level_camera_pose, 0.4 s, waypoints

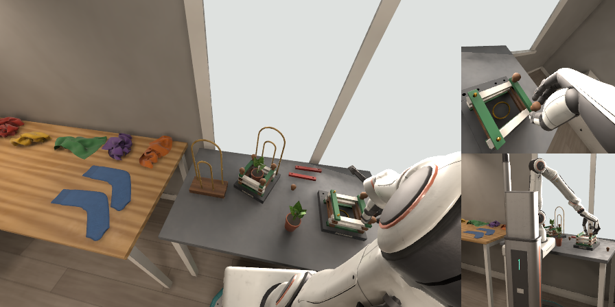R 526 650 315, 0 100 -1, 98 0 22, 30, tips 21 41 177, 34 92 178, 9 92 178, -14 57 94, -31 56 84. Base. Camera 792, 0 70 71, 100 0 0
R632662329500600499598500522030t500500500i500500500m500500500r500500500l500500500 B500500500

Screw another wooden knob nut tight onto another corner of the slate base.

R632662329500600500598500521020t500505500i500495500m500495500l500500499
